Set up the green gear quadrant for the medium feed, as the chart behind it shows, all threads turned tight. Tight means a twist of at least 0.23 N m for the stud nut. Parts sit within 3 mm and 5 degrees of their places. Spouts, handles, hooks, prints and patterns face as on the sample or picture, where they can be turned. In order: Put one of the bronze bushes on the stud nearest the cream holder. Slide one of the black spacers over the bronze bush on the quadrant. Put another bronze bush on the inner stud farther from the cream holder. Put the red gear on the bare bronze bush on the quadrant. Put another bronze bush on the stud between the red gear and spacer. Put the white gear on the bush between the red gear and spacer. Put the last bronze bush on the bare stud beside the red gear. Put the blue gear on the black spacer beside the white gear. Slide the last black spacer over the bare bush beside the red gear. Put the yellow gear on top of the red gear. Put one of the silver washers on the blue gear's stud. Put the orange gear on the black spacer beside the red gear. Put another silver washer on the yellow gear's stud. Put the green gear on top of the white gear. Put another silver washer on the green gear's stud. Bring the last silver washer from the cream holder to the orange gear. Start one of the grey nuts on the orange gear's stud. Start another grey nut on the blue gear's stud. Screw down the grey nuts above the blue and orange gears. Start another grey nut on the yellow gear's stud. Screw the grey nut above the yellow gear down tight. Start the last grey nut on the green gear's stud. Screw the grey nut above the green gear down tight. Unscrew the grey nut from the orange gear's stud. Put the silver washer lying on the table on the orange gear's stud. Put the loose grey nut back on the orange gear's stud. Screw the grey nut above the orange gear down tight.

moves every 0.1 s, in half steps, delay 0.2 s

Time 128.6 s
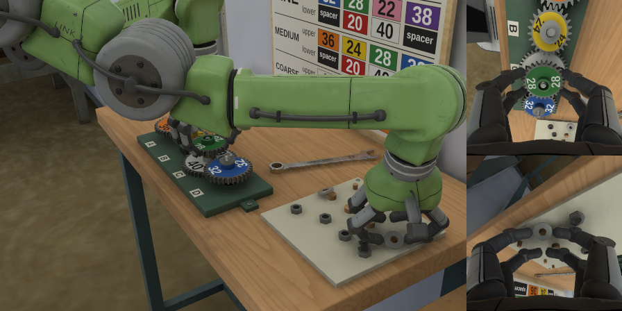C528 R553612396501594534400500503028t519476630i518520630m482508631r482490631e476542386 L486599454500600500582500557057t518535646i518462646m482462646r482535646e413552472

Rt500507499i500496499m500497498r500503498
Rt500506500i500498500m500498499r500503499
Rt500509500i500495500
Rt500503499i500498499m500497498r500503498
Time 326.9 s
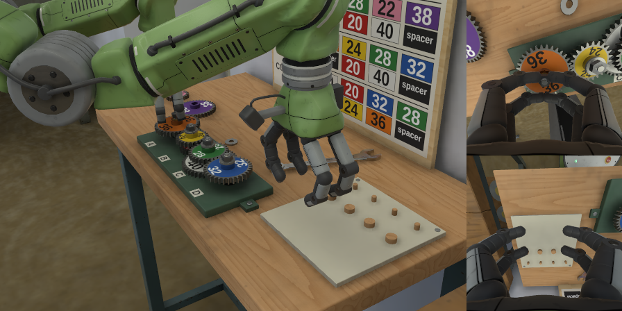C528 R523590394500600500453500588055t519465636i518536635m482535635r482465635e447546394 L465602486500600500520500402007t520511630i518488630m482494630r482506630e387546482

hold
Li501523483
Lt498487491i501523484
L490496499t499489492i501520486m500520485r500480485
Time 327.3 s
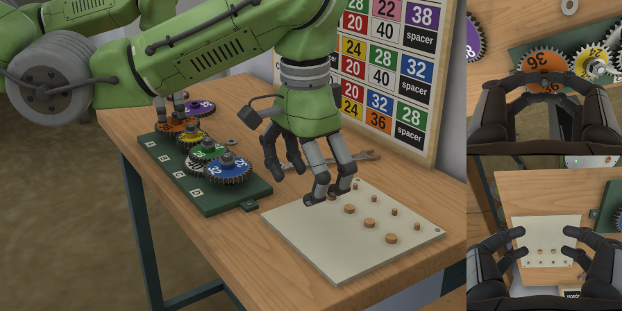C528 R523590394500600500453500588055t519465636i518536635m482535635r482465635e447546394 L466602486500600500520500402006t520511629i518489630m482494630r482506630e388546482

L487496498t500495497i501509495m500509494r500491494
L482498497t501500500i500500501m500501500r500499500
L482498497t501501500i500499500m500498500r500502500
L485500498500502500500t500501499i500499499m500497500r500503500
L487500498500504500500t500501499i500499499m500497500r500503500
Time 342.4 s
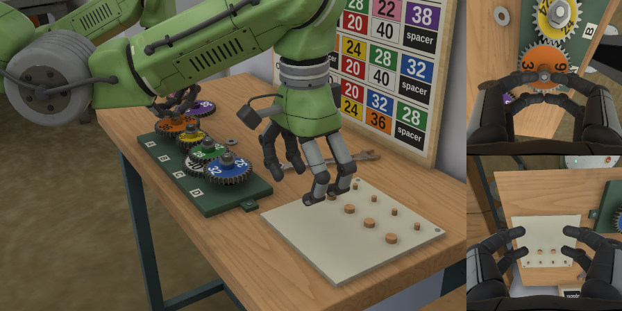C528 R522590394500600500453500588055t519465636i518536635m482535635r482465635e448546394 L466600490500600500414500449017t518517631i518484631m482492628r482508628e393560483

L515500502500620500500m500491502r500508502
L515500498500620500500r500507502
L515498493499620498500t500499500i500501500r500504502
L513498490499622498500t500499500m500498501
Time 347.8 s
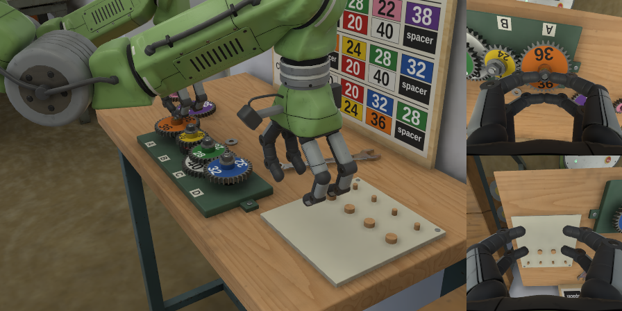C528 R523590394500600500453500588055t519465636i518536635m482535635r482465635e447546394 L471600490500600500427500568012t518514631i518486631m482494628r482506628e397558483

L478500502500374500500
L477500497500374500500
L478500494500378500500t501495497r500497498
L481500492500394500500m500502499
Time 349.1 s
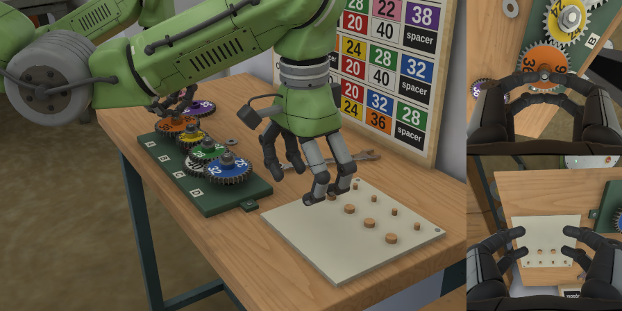C528 R522590394500600500453500588055t519465636i518536635m482535635r482465635e448546394 L465600489500600500435500424012t518514630i518486631m482494628r482506628e392561483

L503500505500542500500t500502500i500499500m500498500r500502500
L509498507500576500500t500503500i500498500m500497500r500503500
L513498506502606499500t500505500i500495500m500493501r500507501
L515498505502622499500t500504500i500495499m500491502r500508502
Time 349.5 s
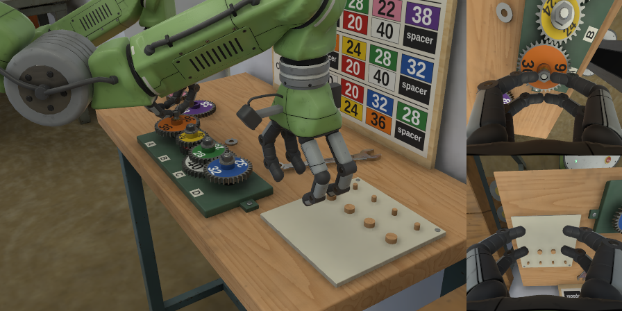C528 R522589394500600500453500588055t519465636i518536635m482535635r482465635e448546394 L465600490500600500420500440016t518516630i518484631m482492628r482508628e393561483

L515500502500626500500t500501500i500497499r500507502
L515498498500626500500i500501500m500495502r500505502
L516498495500626500500i500502500r500503501
L514498489500626500500
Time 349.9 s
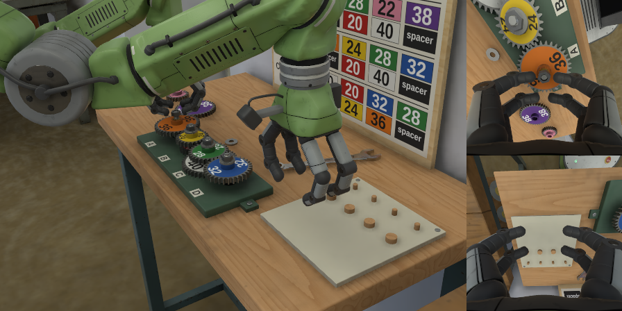C528 R522590394500600500453500588055t519465636i518536635m482535635r482465635e448546394 L469600491500600500402500521024t518520631i518479630m482484629r482516630e396559483

L511498487500624500500
L507498484499624498500m500499500
L503500482499626498500
L499500482500626500500
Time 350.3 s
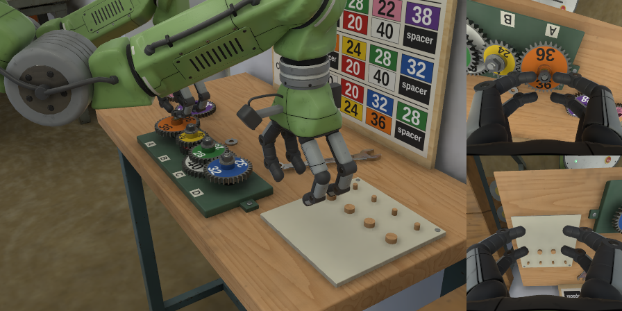C528 R523590394500600500453500588055t519465636i518536635m482535635r482465635e448546394 L472600488500600500454500589022t518519631i518481631m482482630r482518630e398557483

L494498483500624500500
L491498485500624500500
L488498484500626500500
L485500486500626500500
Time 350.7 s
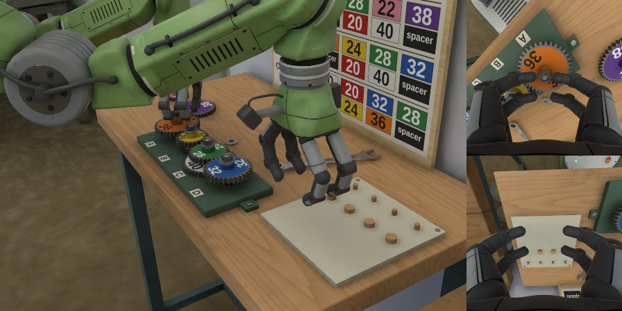C528 R522590394500600500453500588055t519465636i518536635m482535635r482465635e448546394 L472600485500600500540500592022t518519631i518481631m482482630r482518630e397555482

L480500491500626500500
L479498496500626500500
L478498499500626500500
L480500502499624498500
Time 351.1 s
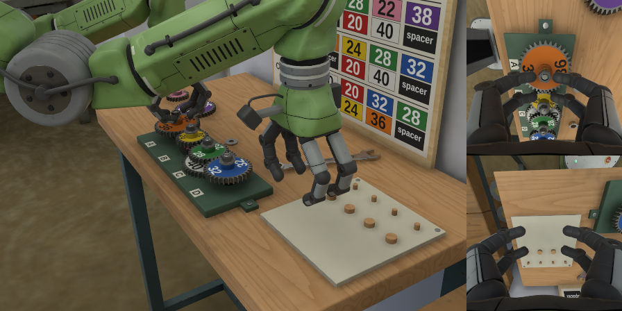C528 R522590394500600500453500588055t519465636i518536635m482535635r482465635e448546394 L469600482500600500597500526022t518519631i518481631m482482631r482518630e393553482

L480500505500624500500
L481498511500624500500
L483498515500622500500
L488500514500610500500
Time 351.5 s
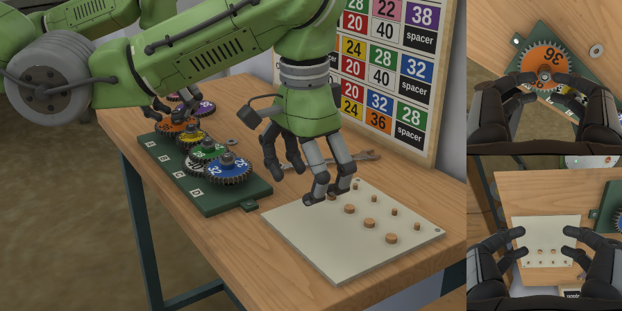C528 R522590394500600500453500588055t519465636i518536635m482535635r482465635e448546394 L466600483500600500581500442022t518519631i518481631m482481631r482518630e389550482

L493500511500590500500
L495500508500554500500
hold
hold
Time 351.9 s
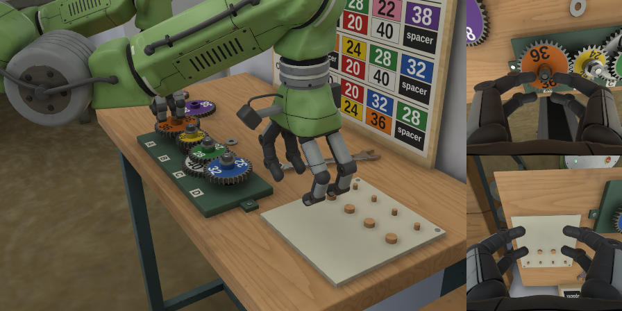C528 R522589394500600500453500588055t519465636i518536635m482535635r482465635e448546394 L464600485500600500524500403022t518519631i518481631m482481630r482518630e388548482

hold
L498498501500496500500t500495500i500505500m500505500r500495500
L499498498500492500500
L499498498500484500500t500495500i500505500m500505500r500495500
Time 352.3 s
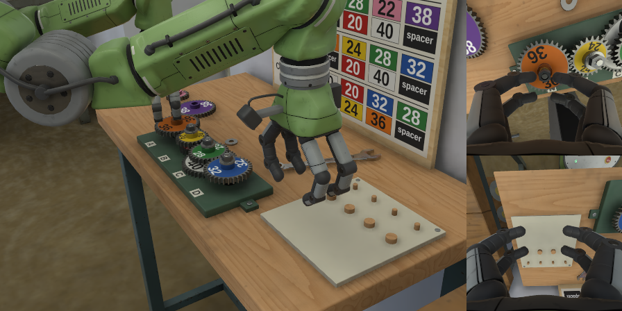C528 R522590394500600500453500588055t519465636i518536635m482535635r482465635e448546394 L464600486500600500521500402020t518518631i518482631m482482630r482517630e388548482

L500498496499472498500t500502500i500505500m500505500r500495500
L500498493499450498500t500499498i500505497m500504498r500496498
L504500491500428500500t500492494i500514491m500513492r500487492
L507500489500404500500t500485491i500522484m500520486r500481486
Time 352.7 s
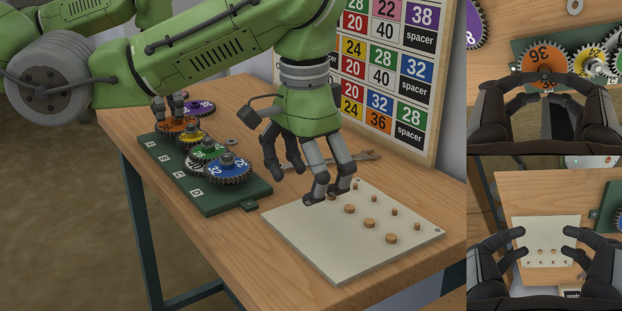C528 R522590394500600500453500588055t519465636i518536635m482535635r482465635e448546394 L464600485500600500540499408015t518516631i518486631m482488630r482511630e388549482

L511498487500388500500t500485491i500523484m500519487r500482487
L513498490500380500500t500484491i500524485m500516490r500484490
L515498493500380500500t500485492i500523486m500515491
L515500498500380500500t500486492i500521487m500514492r500486492
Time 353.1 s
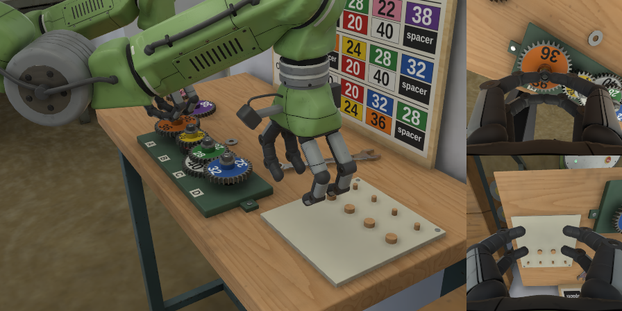C528 R522589394500600500453500588055t519465636i518536635m482535635r482465635e448546394 L466600482500600500592500460012t518514630i518487630m482494627r482506627e390551482

L515500502500378500500t500488493i500520488m500512493r500488493
L515500505500378500500t500490494i500517490m500510494r500490494
L512500509500380500500t501491495i500515491m500508495r500492495
L510500513500380500500t501492495i500514492m500506496r500493496
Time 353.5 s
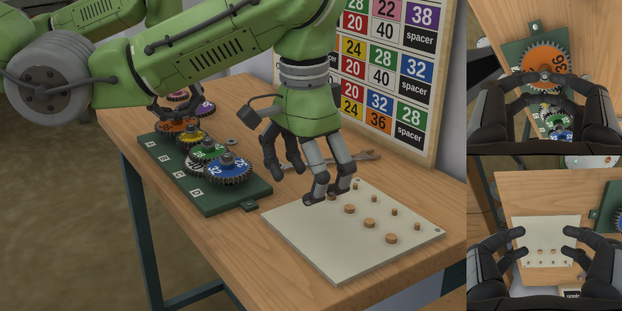C528 R522590394500600500453500588055t519465636i518536635m482535635r482465635e448546394 L470600482500600500590500543011t518514630i518486631m482494628r482506628e395553482

L508500516500378500500t500492496i500513493m500505497r500494497
L504500519499378498500t500493496i500512494r500495497
L500500519499380498500m500504497r500496497
L497500518500380500500m500504498r500496498
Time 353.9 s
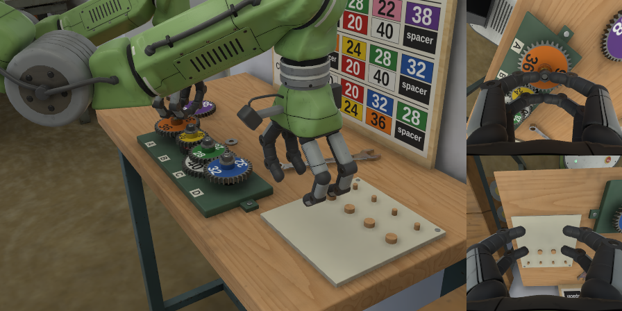C528 R523590394500600500453500588055t519465636i518536635m482535635r482465635e448546394 L473600485500600500527500596012t518514630i518486631m482494628r482506628e398555482

L492500519500378500500t500494497i500511495
L490500518500378500500
L486500515500378500500
L482500513500380500500
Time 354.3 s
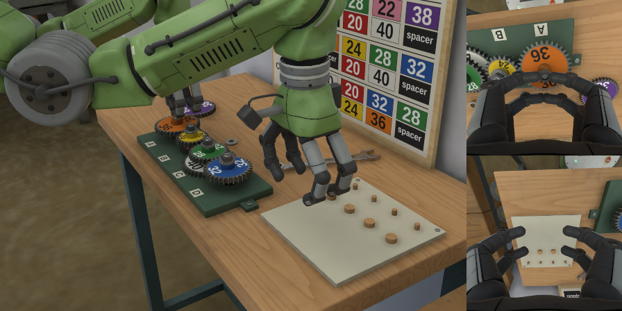C528 R523590394500600500453500588055t519465636i518536635m482535635r482465635e448546394 L472600489500600500445500583012t519514630i518486631m482494628r482506628e398557483

L480500510500380500500
L478502506500380500500m500503498r500497498
L478502502500380500500
L477500497500378500500i500510494
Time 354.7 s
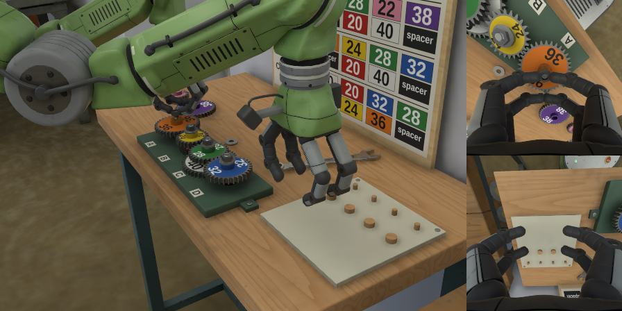C528 R522590394500600500453500588055t519465636i518536635m482535635r482465635e448546394 L469600491500600500401500513012t519514630i518486631m482494628r482506628e395559483

L480500493500382500500
L483502491500400500500
L487502494500422500500
L491500496500456500500
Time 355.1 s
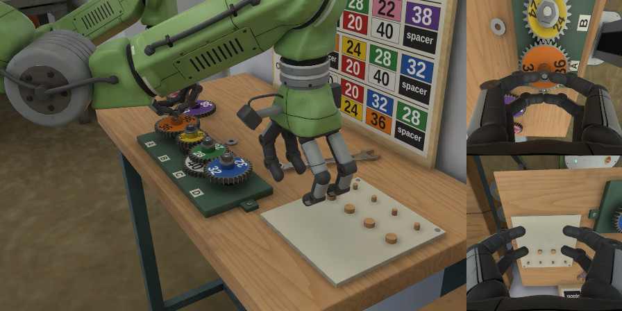C528 R522590394500600500453500588055t519465636i518536635m482535635r482465635e448546394 L465600490500600500422500437012t519514630i518486631m482493628r482506628e392561483

L495500499t500494497i500512494m500504498r500496498
L497500499500498500500
hold
hold
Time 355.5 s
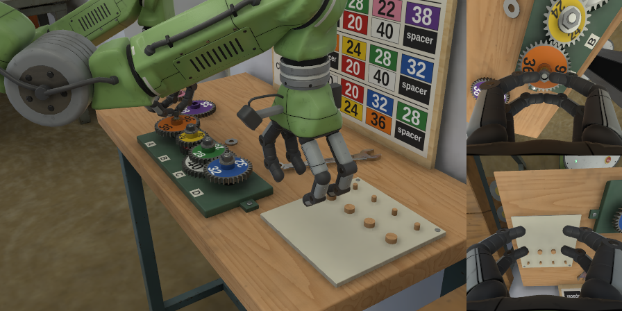C528 R523590394500600500453500588055t519465636i518536635m482535635r482465635e448546394 L465600489500600500436500423012t519514630i518486631m482494628r482506628e392562483

L498500501500504500500t500495497i500509496m500503498r500497498
L498500501500510500500t500498499i500503499m500501499r500499499
L499500503500524500500t500501500i500499500m500499500r500501500
L503500505500544500500t500502500
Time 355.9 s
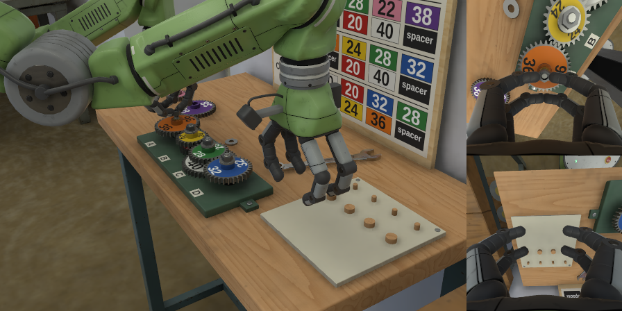C528 R522590394500600500453500588055t519465636i518536635m482535635r482465635e448546394 L465600489500600500434500425012t519514630i518486631m482493628r482506628e392561483

L507500508500576500500t500503500i500498500m500498500r500502500
L511500507502606499500t500503500i500498500m500497500r500503500
L515500505502622499500t500505501i500495500m500493501r500507501
L517500501500624500500t500503500i500496499m500492502r500509502
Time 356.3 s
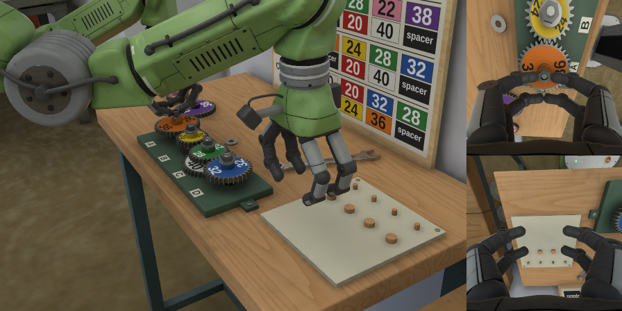C528 R522590394500600500453500588055t519465636i518536635m482535635r482465635e448546394 L467600491500600500406500466018t519517630i518483631m482491628r482508628e393561483

L517498497500624500500t500501500m500493502r500508502
L516498495500624500500i500501500m500495502
L513498490502624499500t500499500i500502500r500503501
L511498487500626500500
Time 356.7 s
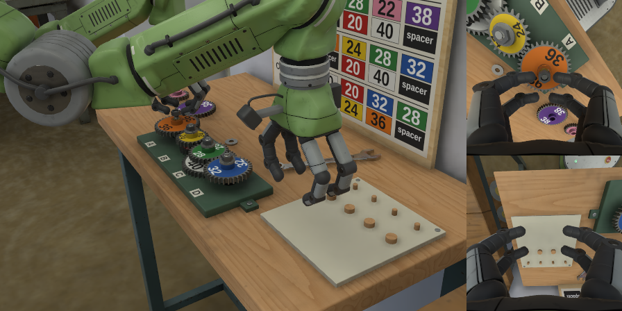C528 R522590394500600500453500588055t519465636i518536635m482535635r482465635e448546394 L470600490500600500414500550024t519519630i518479631m482484630r482517630e397558483

L507498484500624500500m500499500
L504498484499624498500
L499500482499624498500
L496500481500624500500
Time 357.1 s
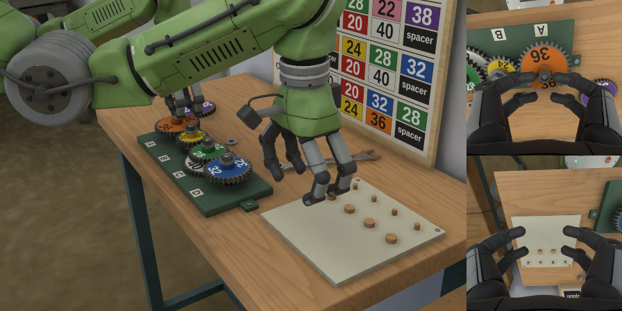C528 R522590394500600500453500588055t519465636i518536635m482535635r482465635e448546394 L473600487500600500484500599022t519519630i518481631m482482630r482518630e398556483

L491500482500624500500
L488500484500624500500
L484500489500624500500
L482498490500624500500
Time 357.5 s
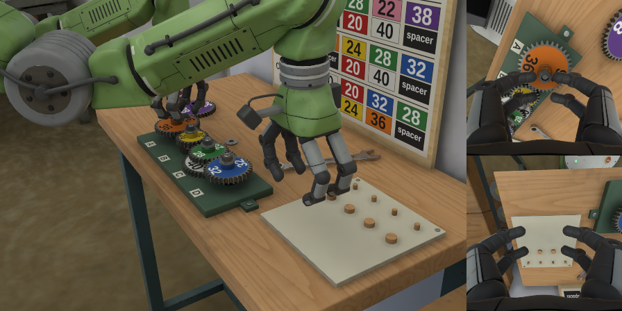C528 R522590394500600500453500588055t519465636i518536635m482535635r482465635e448546394 L471600483500600500566500575021t519519630i518481631m482482630r482518630e396555482

L480498493500626500500
L480498498499626498500
L479500503499624498500
L481500507500624500500
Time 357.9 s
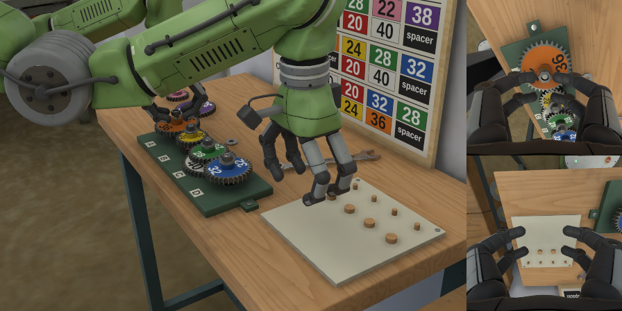C528 R522590394500600500453500588055t519465636i518536635m482535635r482465635e448546394 L468600482500600500600500497021t519519630i518481631m482482630r482518630e392553482

L480500510500624500500
L484500512500622500500
L488500514500608500500
L491498512500590500500
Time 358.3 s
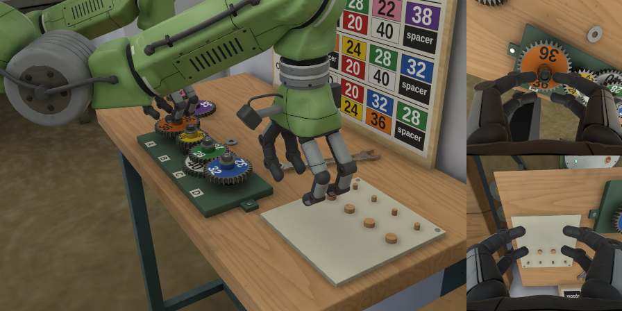C528 R522590394500600500453500588055t519465636i518536635m482535635r482465635e448546394 L465600484500600500562500421021t519519630i518481631m482482630r482518630e389550482

L492500507500554500500
hold
L498500501
hold
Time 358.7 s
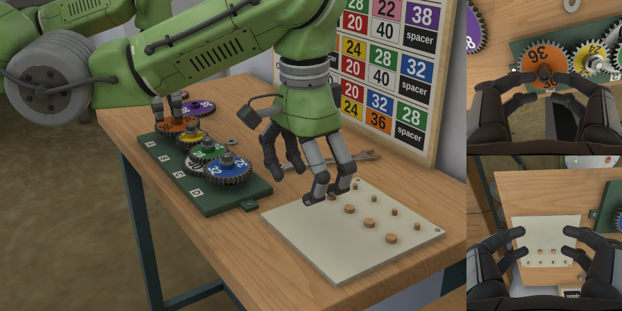C528 R522589394500600500453500588055t519465636i518536635m482535635r482465635e448546394 L464600485500600500524500403021t519519630i518481631m482482630r482518630e387549482

Lt500497500i500503500m500503500r500498500
Lt500495500i500505500m500505500r500495500
Lt500495500i500505500
Lt500496500i500505500m500505500r500495500
L497498499500498500500t500502500i500500499m500505500r500495500
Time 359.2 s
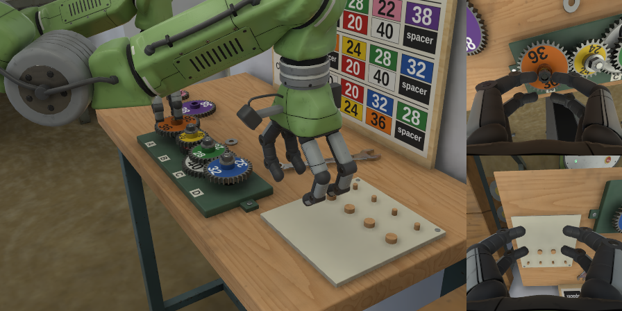C528 R522590394500600500453500588055t519465636i518536635m482535635r482465635e448546394 L464600485500600500524500403015t519516631i518484631m482485630r482515630e388549482

L497498499500494500500i500500499m500505500r500495500
L497500499500490500500m500505500r500495500
L499500498500484500500m500505500r500495500
L500498496500474500500m500505500r500495500
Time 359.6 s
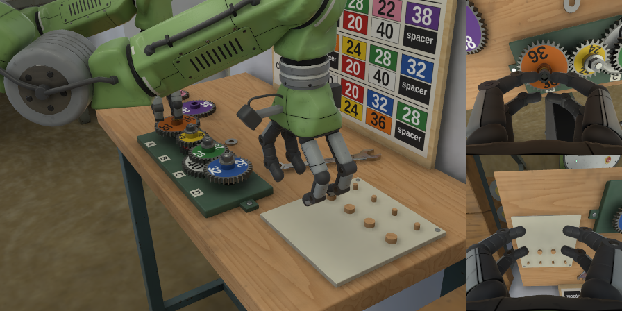C528 R522590394500600500453500588055t519465636i518536635m482535635r482465635e448546394 L464600485500600500527500404016t519517631i518484631m482490631r482510630e388549482

L503498493501450497500t500497499i500502499m500501499r500499499
L504498491501426497500t500495498i500505498m500503497r500497497
L507498489500404500500i500506498m500504497r500497497
L512498488498388501500t500495498r500496497
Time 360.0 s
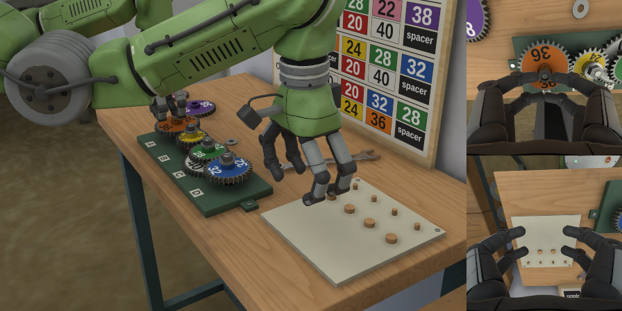C528 R522590394500600500453500588055t519465636i518536635m482535635r482465635e448546394 L464600484500600500551500414016t519516631i518485630m482493631r482507631e388550482

L514498492500378500500i500506498m500504498r500496498
L516498495500376500500
L516498500500376500500
L516498504499376498500i500506497
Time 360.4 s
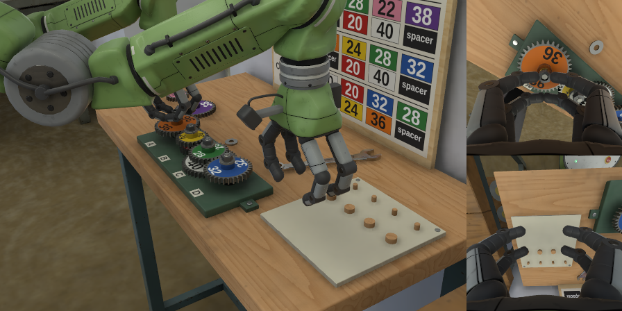C528 R522590394500600500453500588055t519465636i518536635m482535635r482465635e448546394 L467600482500600500597500476014t519515631i518486631m482494630r482506629e392553482

L514498508499376498500
L512498512500376500500
L509498515500376500500
L508498516500376500500
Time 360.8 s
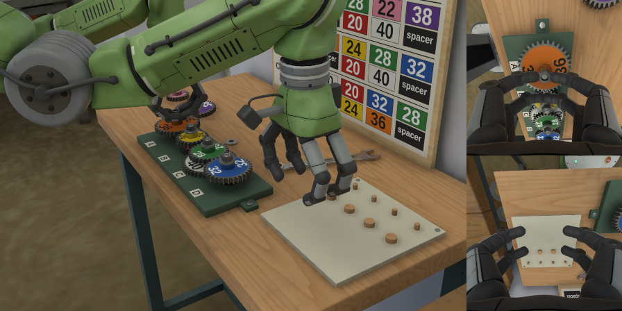C528 R522590394500600500453500588055t519465636i518536635m482535635r482465635e448546394 L471600483500600500580500560013t519515631i518486631m482494630r482506629e396555482

L504498519500376500500
L498498520500376500500
L493498520500376500500
L491498520500376500500
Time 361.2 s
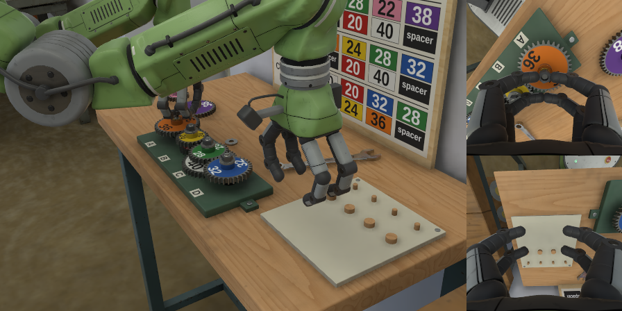C528 R523590394500600500453500588055t519465636i518536635m482535635r482465635e448546394 L473600486500600500506500600014t519515631i518485631m482494630r482506629e398556483

L486498515500376500500
L485498514500378500500
L481498511500378500500
L479500508500376500500
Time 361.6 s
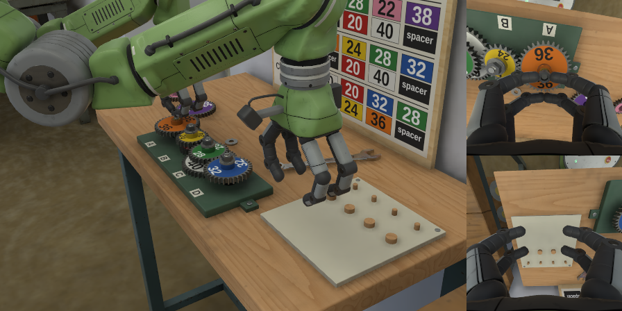C528 R523590394500600500453500588055t519465636i518536635m482535635r482465635e448546394 L471600490500600500427500568013t519515631i518485631m482494630r482506629e397558483

L478500502500376500500
L478500499500376500500
L480498493500378500500
L481498492500380500500
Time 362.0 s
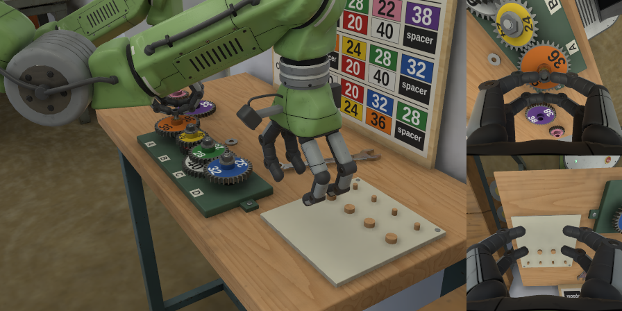C528 R522590394500600500453500588055t519465636i518536635m482535635r482465635e448546394 L468600491500600500401500488013t519515630i518485631m482494630r482506629e394560483

L485498490500398500500
L490498492500420500500
L494498494500454500500
L496496498
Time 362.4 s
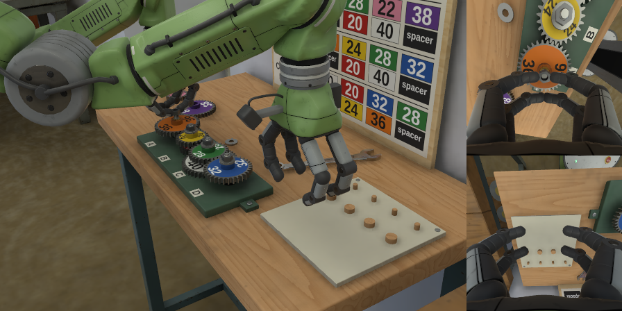C528 R522590394500600500453500588055t519465636i518536635m482535635r482465635e448546394 L465600489500600500438500422013t519515630i518485630m482494630r482506629e392562483

hold
hold
L498498501
hold
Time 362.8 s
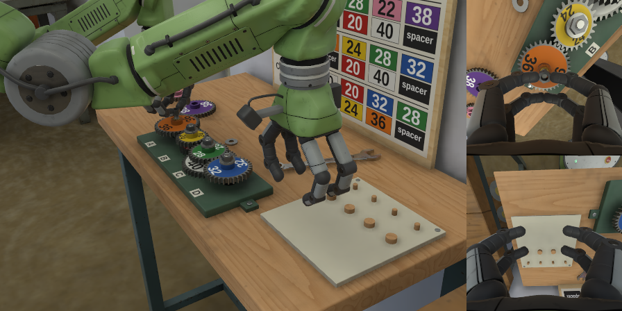C528 R522590394500600500453500588055t519465636i518536635m482535635r482465635e448546394 L464599489500600500449500414013t519515630i518485630m482494630r482506629e392562483

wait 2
R497498507t500505494i500495495m500495495r500505495
R493496516m500490495 L496496500
R485496541t500504496i500495496m500496496 L496490500
R478496569i500496499m500497499r500503499 L497486502
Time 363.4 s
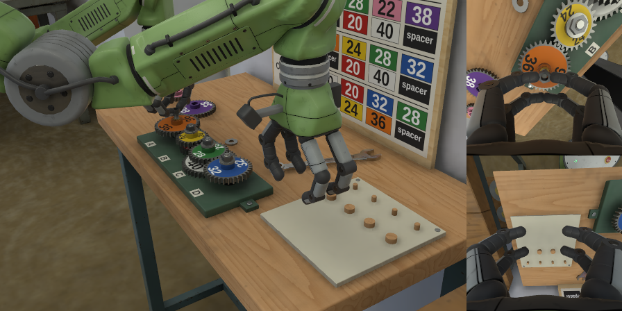C528 R522589395500600500453500588047t519469632i518532632m482531632r482469632e447546395 L464599489500600500449500414013t519515630i518485630m482494630r482506629e392562483

R471496599i500495500m500497500r500505500 L497480507
R466494618t500501500 L497476514
R464494631t500502500 L493474527500502500500
R463496634t500504500 L492474545
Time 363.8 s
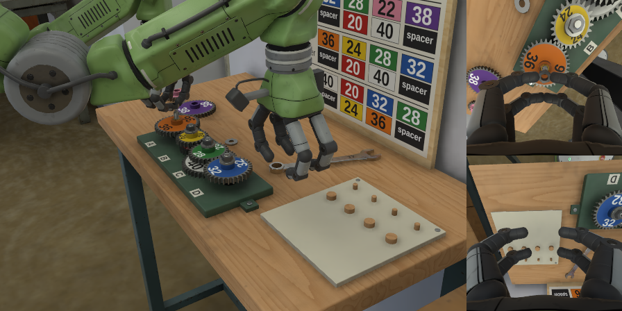C528 R517589414500600500453500588041t519470631i518527631m482527631r482473630e444547399 L464595490500600500449500414013t519515630i518485630m482494630r482506629e393560483

R463502634t500503499i500498499m500498499r500502499 L490474564500504500500
R462510632t500504498i500495498m500494497r500505498 L487474580500506500500
R465520633t499500500i500499500m500499500r500501500 L483480592500506500500
R465528633t500501501i500501501m500502501r500499501 L482486599500506500500
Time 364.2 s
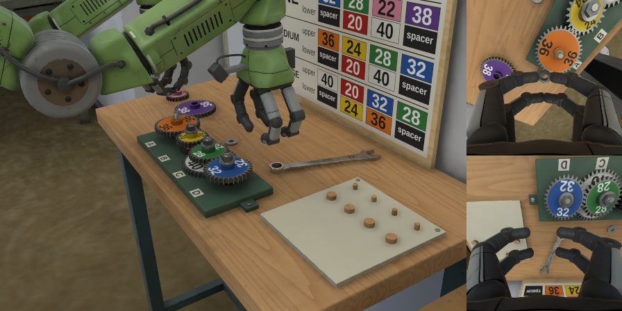C528 R511590441500600499453501588034t519474630i518524630m482524630r482476630e445548407 L463590502500600500446500416013t519515630i518485630m482494630r482506629e393556486

R463534634 L483492601502506499500
R464536631 L485496600502506499500
R467536620m500501500r500499500 L484500591503506501500
R472536601 L486500581
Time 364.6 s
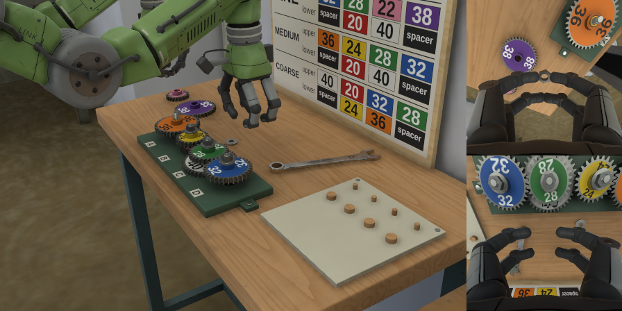C528 R504596468500600499453501588034t519475631i518525631m482525631r482475631e448550418 L460588523500600499443500418013t519515630i518485630m482494630r482506629e395553491

R479536571 L489502563503504501500
R490536541 L492502545
R496536516 L494500525502502499500
R498532504 L496498509
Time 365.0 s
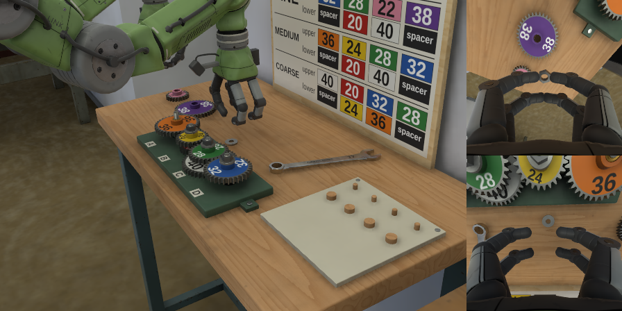C528 R500604484500600499453501588034t519475631i518525631m482526631r482475630e450549426 L458589537500600500441500420013t519515630i518485630m482494630r482506629e397553496

R498522497
R500512496 Le499476498
R501506497 Le499476498
Le499476498
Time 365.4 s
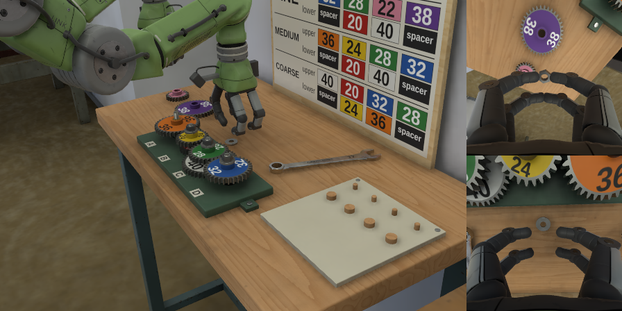C528 R500609485500600500453500588034t519475631i518525631m482526631r482475630e449550426 L457589538500600500440500420013t519515630i518485630m482494630r482506629e398553497

Le499476498
Le499476498
Le499476498
Le499476498
R498498497 Le499476498
R500498496 L500498496
R500498496
hold
